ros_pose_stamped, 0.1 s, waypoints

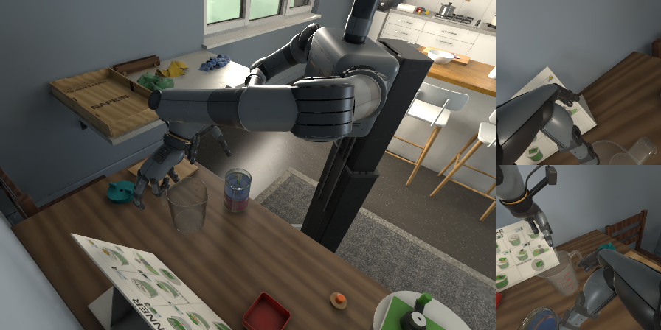R 448 98 172, -20 73 -65, 98 16 -12, 96, tips 17 -13 122, 29 105 124, 6 107 125, -18 107 121. L 579 283 205, -1 0 -100, -67 -74 0, 96, tips 17 12 122, 29 -106 124, 6 -107 125, -13 -40 66. Base. Camera 436 794 747, -12 -75 -65, -99 8 10
right_pose: {position: {x: 0.4476, y: 0.0976, z: 0.1718}, orientation: {x: -0.605, y: -0.676, z: -0.227, w: 0.353}}
right_gripper: {position: 0.0960}
right_thumb: {thumb_x: 0.0168, thumb_y: -0.0135, thumb_z: 0.1216}
right_index: {index_x: 0.0290, index_y: 0.1051, index_z: 0.1238}
right_middle: {middle_x: 0.0056, middle_y: 0.1075, middle_z: 0.1249}
right_ring: {ring_x: -0.0180, ring_y: 0.1073, ring_z: 0.1211}
left_pose: {position: {x: 0.5787, y: 0.2826, z: 0.2049}, orientation: {x: 0.934, y: -0.358, z: -0.003, w: 0.001}}
left_gripper: {position: 0.0960}
left_thumb: {thumb_x: 0.0172, thumb_y: 0.0123, thumb_z: 0.1221}
left_index: {index_x: 0.0290, index_y: -0.1058, index_z: 0.1236}
left_middle: {middle_x: 0.0056, middle_y: -0.1072, middle_z: 0.1249}
left_ring: {ring_x: -0.0131, ring_y: -0.0401, ring_z: 0.0664}
base: {forward: 0.0000, left: 0.0000, turn_left: 0.000}

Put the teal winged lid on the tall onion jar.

right_pose: {position: {x: 0.4188, y: 0.0782, z: 0.1478}, orientation: {x: -0.521, y: -0.699, z: -0.265, w: 0.413}}
right_thumb: {thumb_x: 0.0166, thumb_y: -0.0127, thumb_z: 0.1221}
right_index: {index_x: 0.0293, index_y: 0.1066, index_z: 0.1241}
right_middle: {middle_x: 0.0056, middle_y: 0.1073, middle_z: 0.1252}
right_ring: {ring_x: -0.0179, ring_y: 0.1068, ring_z: 0.1209}
left_pose: {position: {x: 0.6233, y: 0.2378, z: 0.2004}, orientation: {x: 0.906, y: -0.423, z: 0.000, w: 0.002}}
left_thumb: {thumb_x: 0.0173, thumb_y: 0.0126, thumb_z: 0.1221}
left_index: {index_x: 0.0288, index_y: -0.1060, index_z: 0.1237}
left_middle: {middle_x: 0.0056, middle_y: -0.1074, middle_z: 0.1248}
left_ring: {ring_x: -0.0132, ring_y: -0.0401, ring_z: 0.0665}
base: {forward: 0.0002, left: 0.0000, turn_left: 0.000}
